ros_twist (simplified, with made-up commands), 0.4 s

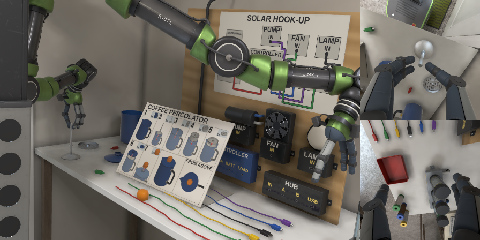R 538 -687 1058, 0 2 -100, 100 5 0, 126, tips 0 -75 146, 12 74 147, -12 74 147. L 268 350 961, -4 -13 -99, -34 93 -11, 21, tips 0 19 145, 12 -18 147, -12 -18 147. Base. Camera -375 -1247 1382, 59 78 -22, 81 -59 7

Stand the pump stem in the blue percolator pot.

right_twist: {linear: {x: 0.000, y: 0.000, z: 0.000}, angular: {x: 0.00, y: 0.00, z: 0.00}}
right_gripper: {position: 0.126}
right_thumb: {thumb_x: 0.000, thumb_y: 0.000, thumb_z: 0.000}
right_index: {index_x: 0.000, index_y: 0.000, index_z: 0.000}
right_middle: {middle_x: 0.000, middle_y: 0.000, middle_z: 0.000}
left_twist: {linear: {x: 0.000, y: 0.000, z: 0.000}, angular: {x: 0.00, y: 0.00, z: 0.00}}
left_gripper: {position: 0.011}
left_thumb: {thumb_x: 0.000, thumb_y: -0.011, thumb_z: 0.000}
left_index: {index_x: 0.000, index_y: 0.013, index_z: 0.001}
left_middle: {middle_x: 0.000, middle_y: 0.013, middle_z: 0.001}
cmd_vel: {linear: {x: 0.000, y: 0.000}, angular: {z: 0.000}}
